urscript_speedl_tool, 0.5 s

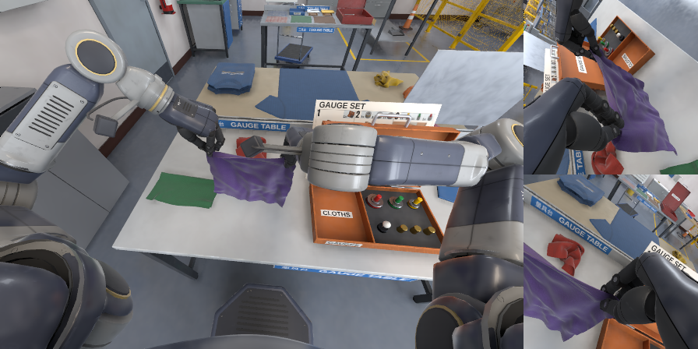R 63 332 296, -9 98 19, 7 -19 98, 0, tips 16 43 124, 27 51 126, 3 46 123, -10 43 56, -22 42 51. L -129 317 323, 4 98 18, -99 2 11, 0, tips 14 -44 124, 24 -48 125, 6 -52 125, -10 -43 56, -22 -42 51. Base. Head 5 52. Camera 606, 0 79 61, 100 0 0

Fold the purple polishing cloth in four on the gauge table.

speedl(in_tool([0.000, -0.060, 0.008, 0.07, -0.22, 0.07]), a=5) # right
rq_move(254) # right
set_thumb([0.000, 0.000, 0.000]) # right
set_index([0.000, 0.000, 0.000]) # right
set_middle([0.000, 0.000, 0.000]) # right
set_ring([0.000, 0.000, 0.000]) # right
set_little([0.000, 0.000, 0.000]) # right
speedl(in_tool([0.057, -0.007, 0.028, -0.02, 0.05, 0.10]), a=5) # left
rq_move(255) # left
set_thumb([0.000, 0.000, 0.000]) # left
set_index([0.000, 0.000, 0.000]) # left
set_middle([0.000, 0.000, 0.000]) # left
set_ring([0.000, 0.000, 0.000]) # left
set_little([0.000, 0.000, 0.000]) # left
set_base([0.000, 0.000, 0.000])
set_head([0.00, 0.00])
